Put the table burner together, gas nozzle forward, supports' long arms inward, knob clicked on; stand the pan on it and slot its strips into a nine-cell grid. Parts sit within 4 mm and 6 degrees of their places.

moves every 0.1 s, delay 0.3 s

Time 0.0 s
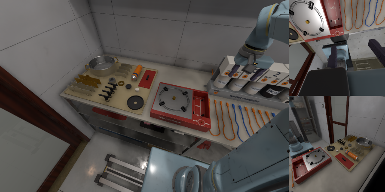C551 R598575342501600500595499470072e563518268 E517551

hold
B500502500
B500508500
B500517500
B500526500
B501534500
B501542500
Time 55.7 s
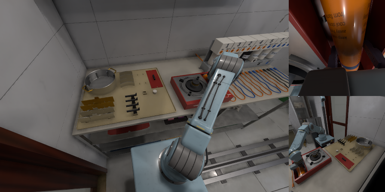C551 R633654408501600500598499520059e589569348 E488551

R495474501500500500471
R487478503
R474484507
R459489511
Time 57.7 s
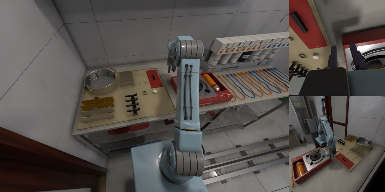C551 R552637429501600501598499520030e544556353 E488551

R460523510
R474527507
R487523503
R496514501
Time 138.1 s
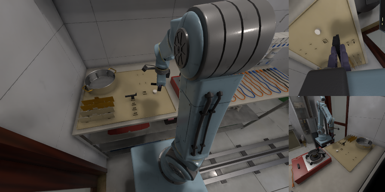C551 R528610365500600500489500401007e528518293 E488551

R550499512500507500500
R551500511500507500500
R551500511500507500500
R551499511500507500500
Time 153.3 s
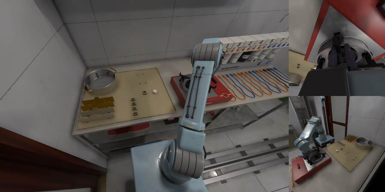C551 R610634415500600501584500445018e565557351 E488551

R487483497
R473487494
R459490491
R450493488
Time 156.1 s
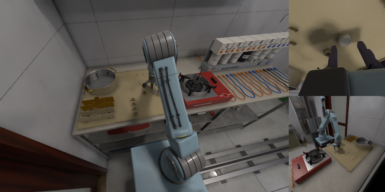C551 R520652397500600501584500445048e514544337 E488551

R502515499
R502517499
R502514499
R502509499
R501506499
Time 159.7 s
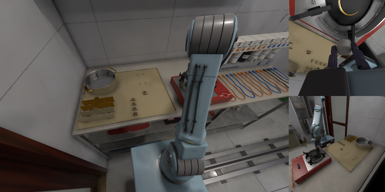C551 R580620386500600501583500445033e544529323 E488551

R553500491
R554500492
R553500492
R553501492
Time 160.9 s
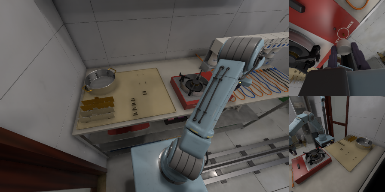C551 R643631375500600500584500446033e580546334 E488551

R499501500
hold
hold
hold
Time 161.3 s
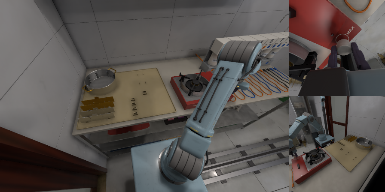C551 R644637375501600500584499445033e581548335 E488551

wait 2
R500504499500501500500
R500508498
R500508498
R500506499
R500507500
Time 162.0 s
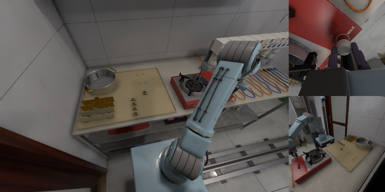C551 R644638374501600500583499445033e581549336 E488551

R500509501
R500510500
R500510500
R500510500
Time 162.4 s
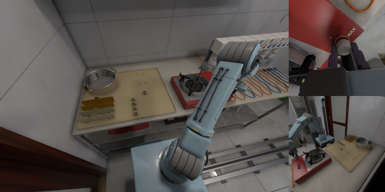C551 R644641374501600500583499445033e582550336 E488551

R500512500
R500514500
hold
R500509499
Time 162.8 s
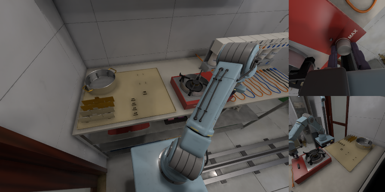C551 R644643374502600500583499445033e583551337 E488551

R500505499
R500503499
R500501499
hold
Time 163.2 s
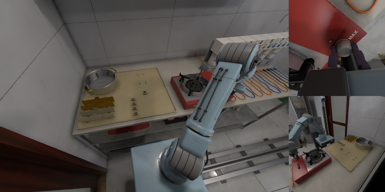C551 R644644374502600500583499445033e583551337 E488551

hold
hold
hold
R500499499
R500497499
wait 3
R500497499500500500510
hold
hold
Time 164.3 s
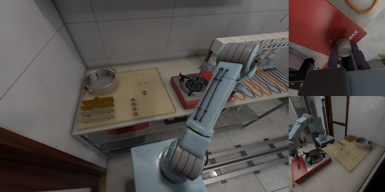C551 R644644374501600500583499445033e583551337 E488551

hold
R499498501
R497497502
R497492502
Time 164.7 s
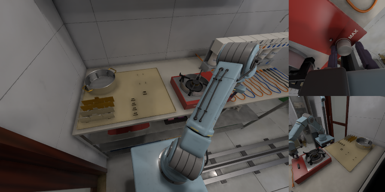C551 R644643374501600500583499445043e583551337 E488551

R498484501
R498476500500500500477
R497472501
R488468502
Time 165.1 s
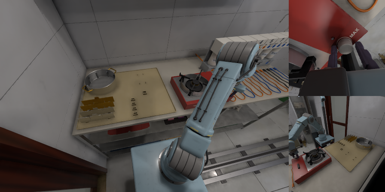C551 R643642374501600500583499445043e582550337 E488551

R474464503
R460469504
R451482505
R446493507499500501500
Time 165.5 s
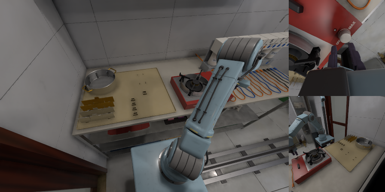C551 R640630375501600500583499445021e577544333 E488551

R445498507
R445500506
R445500506
R445500506
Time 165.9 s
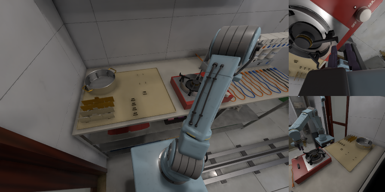C551 R620621378501600500583499445020e564535328 E488551

R445500506
R444500506
R445500507
R444500507
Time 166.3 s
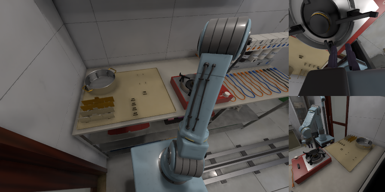C551 R596621381501600500583499445020e551530324 E488551

R445500506e475497494
R445500506
R445500507
R445501507
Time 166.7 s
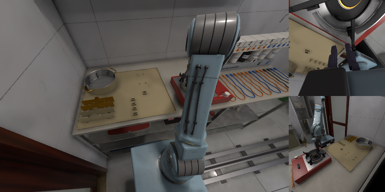C551 R572620384501600500583499445020e541527320 E488551

R444501506
R444500506
R445499506
R445500507
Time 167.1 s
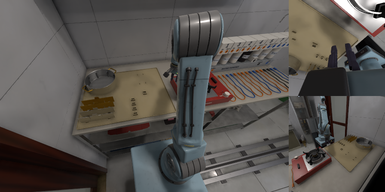C551 R548621387501600500583499445020e531527319 E488551

R445500507
R445501506
R445500506
R444500507
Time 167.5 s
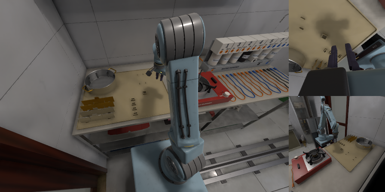C551 R523620390501600500583499445020e521529319 E488551

R445500507
R445500506
R445500506
R445501506
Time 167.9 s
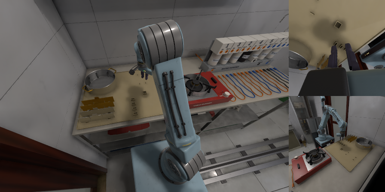C551 R499621393501600500583499445020e511533321 E488551

R445502507
R445505507
R445508506e469528509
R447514506
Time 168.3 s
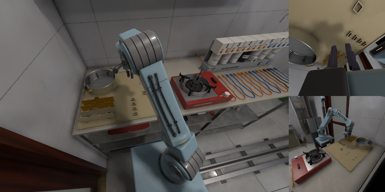C551 R475621396501600500583499445020e499540324 E488551

R449521506
R460526506
R476528503
R489524501
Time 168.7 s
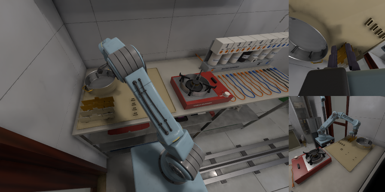C551 R451624399501600500583499445020e486552328 E488551

R496515501
R500507500
hold
hold
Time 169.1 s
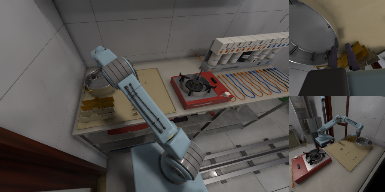C551 R438635401501600500583500445020e479564332 E488551

hold
hold
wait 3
R500510501
R501519502501501500500
